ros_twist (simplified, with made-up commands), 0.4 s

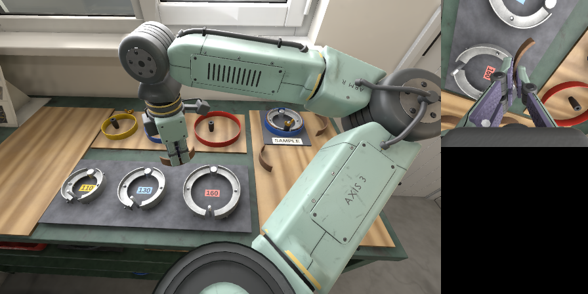R 526 116 127, 0 -1 -100, 90 43 0, 3. Base. Camera 235 3 491, 67 3 -74, 4 -100 0

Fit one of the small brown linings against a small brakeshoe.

twist: {linear: {x: -0.045, y: 0.277, z: -0.001}, angular: {x: 0.00, y: 0.00, z: 1.57}}
gripper: {position: 0.000}
cmd_vel: {linear: {x: 0.000, y: 0.000}, angular: {z: 0.000}}
